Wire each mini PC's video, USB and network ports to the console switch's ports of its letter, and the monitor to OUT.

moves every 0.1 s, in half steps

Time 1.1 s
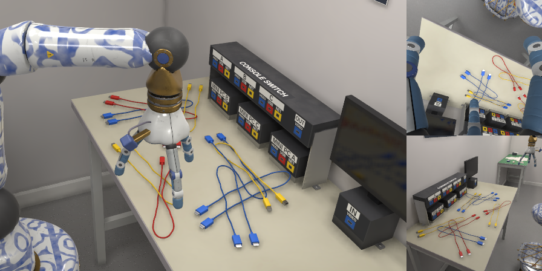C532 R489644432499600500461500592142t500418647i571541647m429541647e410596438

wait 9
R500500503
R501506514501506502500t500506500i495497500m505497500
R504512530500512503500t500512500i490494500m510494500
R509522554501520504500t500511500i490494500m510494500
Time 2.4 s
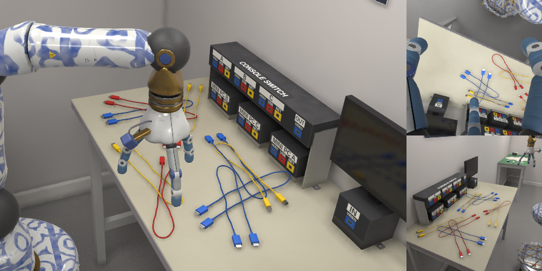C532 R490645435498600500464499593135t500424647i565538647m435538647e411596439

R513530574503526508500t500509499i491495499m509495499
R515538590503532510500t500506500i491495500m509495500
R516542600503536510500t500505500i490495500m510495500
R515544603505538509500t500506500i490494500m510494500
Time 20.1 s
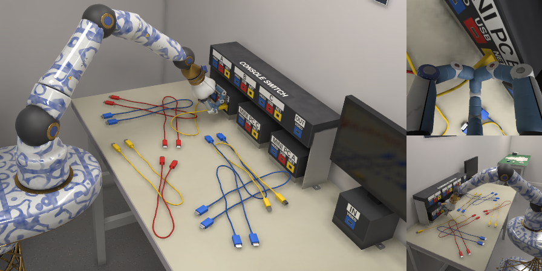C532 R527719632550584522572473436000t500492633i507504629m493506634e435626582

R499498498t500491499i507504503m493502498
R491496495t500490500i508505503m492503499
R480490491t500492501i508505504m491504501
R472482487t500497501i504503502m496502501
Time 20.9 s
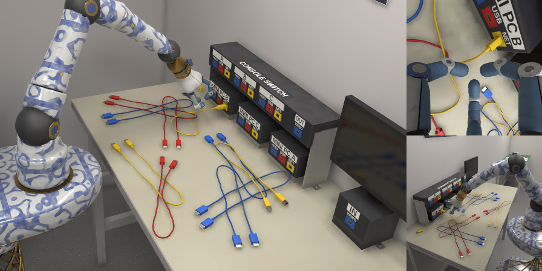C532 R513710626548584527578473444019t500482633i515509633m485509632e426615574

R431478478495436507500
R436488487494420505500
R440490492494412505500
R441490493494412505500
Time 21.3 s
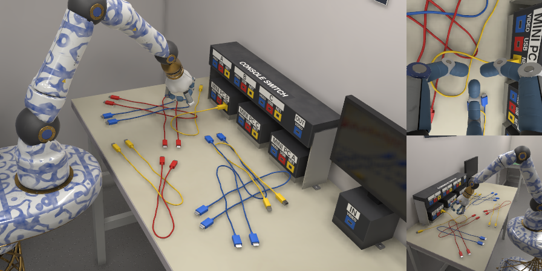C532 R498707624525587543597474496019t500482633i515509633m485509632e434606553

R442492495495414504500
R441494496494412502500
R439494497493412501500
R439494497493412501500
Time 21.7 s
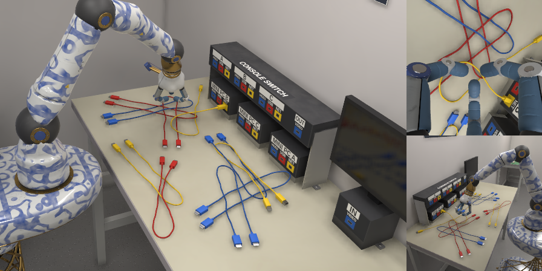C532 R485706623496589545580476555019t500482633i515509633m485509632e440607544

R439494497493412501500
R441494496493412501500
R439494497493412498500
R438496498495414497500
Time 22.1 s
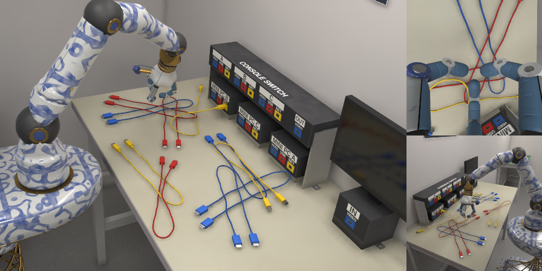C532 R471705622473591530531478593019t500482633i515509633m485509632e445609545

R435496498493414495500
R438494498495414494500
R438494498498414494500
R435496498498414494500
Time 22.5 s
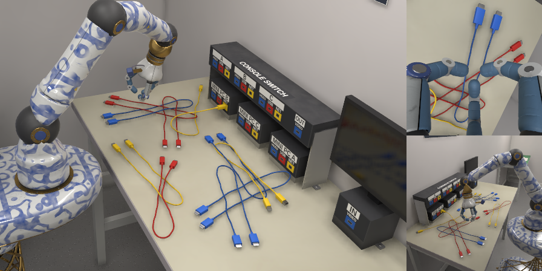C532 R457704621465593508469481593019t500482633i515509633m485509632e446612549

R435494498498416494500
R438496498498418494500
R449502500499426493500
R463508504501438494500
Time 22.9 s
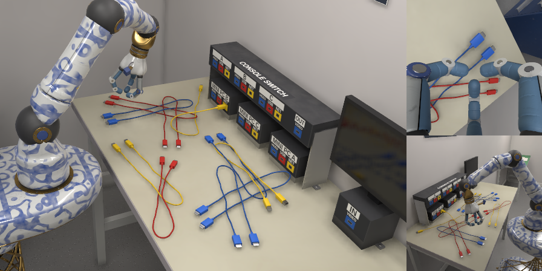C532 R446704620471595488423484561019t500482633i515509633m485509632e445613555

R487518510500462497500
R512524511500484500500
R516518508
hold
